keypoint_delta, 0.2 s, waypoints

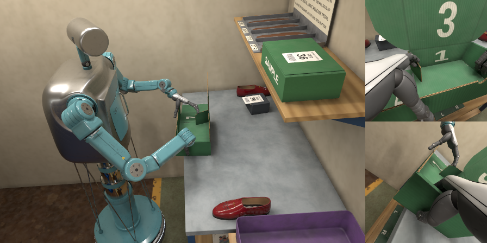R -56 1022 1120, 0 100 6, 10 -6 99, 24, tips 15 29 123, 22 68 125, 4 69 125. L -74 975 1368, -1 77 -64, -100 0 1, 96, tips -8 6 120, 22 -132 105, 4 -128 109. Base. Camera 1901, -5 60 80, 100 8 0

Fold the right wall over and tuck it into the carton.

R499500496503498517499500486t502516496i499485496m500492498 L501502500497498499497500500t500500500i488501499m507503502 B500500500
